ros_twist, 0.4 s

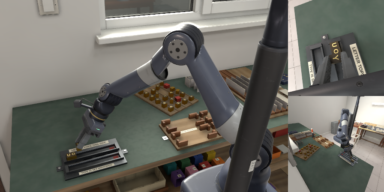R 414 464 75, -1 58 -81, 100 1 0, 23. Base. Camera -387 526 728, 80 -32 -50, -36 -93 1

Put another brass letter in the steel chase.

twist: {linear: {x: -0.001, y: 0.003, z: -0.026}, angular: {x: 0.00, y: 0.00, z: 0.01}}
gripper: {position: 0.000}
cmd_vel: {linear: {x: 0.000, y: 0.000}, angular: {z: 0.000}}
